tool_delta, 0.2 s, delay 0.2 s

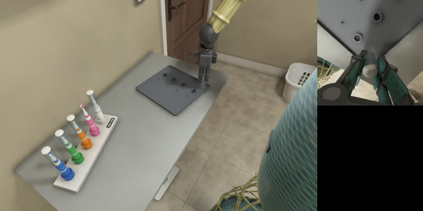R 185 650 811, 0 100 0, 28 0 96, 24. Base. Camera 724, -5 72 69, 100 7 0

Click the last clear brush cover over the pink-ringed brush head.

R502499485500500500477
